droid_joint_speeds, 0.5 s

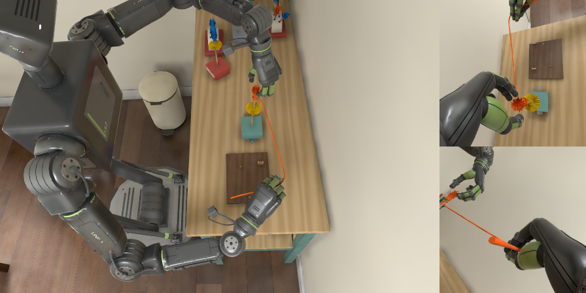R joints 19 30 -13 84 131 -40 -92, 578 -170 206, 59 67 -44, 29 33 90, 0, tips 15 43 124, 23 49 125, 6 48 125, -10 43 56, -22 42 51. L joints 99 30 -92 77 100 -78 -9, 540 125 286, -20 28 -94, -52 78 35, 35, tips 15 -22 124, 24 -72 125, 6 -72 125, -10 -40 66, -22 -39 60. Torso joints 457. Base. Camera 471 -515 1056, -6 48 -87, 100 -2 -8

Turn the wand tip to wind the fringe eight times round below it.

[0.00, 0.00, 0.00, -0.01, 0.00, -0.01, -0.01, 1.00, 0.000, 0.000, 0.000, 0.000, 0.000, 0.000, 0.000, 0.000, 0.000, 0.000, 0.000, 0.000, 0.000, 0.000, 0.000, -0.11, -0.13, 0.15, -0.25, 0.19, -0.29, -1.35, 0.76, 0.001, -0.015, -0.002, -0.002, 0.008, 0.000, 0.000, 0.011, -0.002, 0.000, 0.000, -0.002, 0.002, 0.001, -0.001, -0.002, 0.000, 0.000, 0.000]
